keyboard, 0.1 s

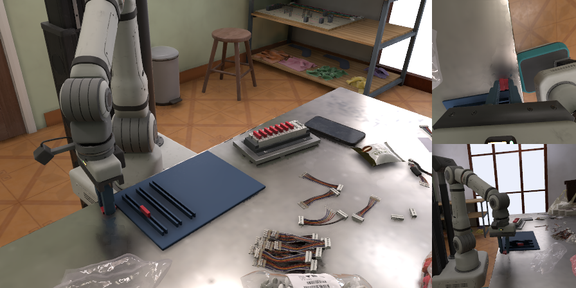R -208 507 594, 2 100 -1, -58 2 82, 18. Camera 1271, 1 52 85, 100 -1 0

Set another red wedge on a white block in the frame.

> r3 x18
